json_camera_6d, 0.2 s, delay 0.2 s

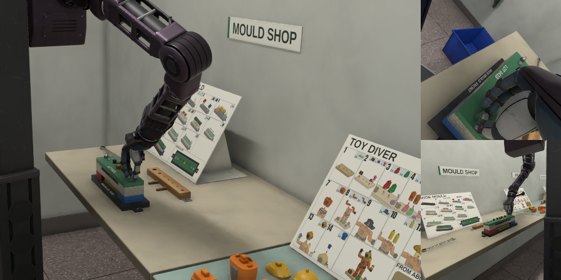R -210 92 1523, -3 96 27, -64 -22 73, 16, tips 13 25 104, 20 53 105, 4 54 106, -8 34 53, -18 33 48. Base. Camera 594, 4 -96 -27
{"arm": {"position": [-0.210, 0.092, 1.523], "rotation": [-0.766, 0.148, -0.626, -0.643, -0.225, 0.733], "gripper": 0.016, "thumb": [0.013, 0.025, 0.104], "index": [0.020, 0.053, 0.105], "middle": [0.004, 0.054, 0.106], "ring": [-0.008, 0.034, 0.053], "little": [-0.018, 0.033, 0.048]}, "base": [0.000, 0.000, 0.000]}

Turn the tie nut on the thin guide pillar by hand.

{"arm": {"position": [-0.210, 0.092, 1.524], "rotation": [-0.090, 0.268, -0.959, -0.995, -0.057, 0.077], "gripper": 0.017, "thumb": [0.013, 0.025, 0.104], "index": [0.020, 0.054, 0.105], "middle": [0.005, 0.054, 0.105], "ring": [-0.008, 0.034, 0.056], "little": [-0.018, 0.033, 0.049]}, "base": [0.000, 0.000, 0.000]}
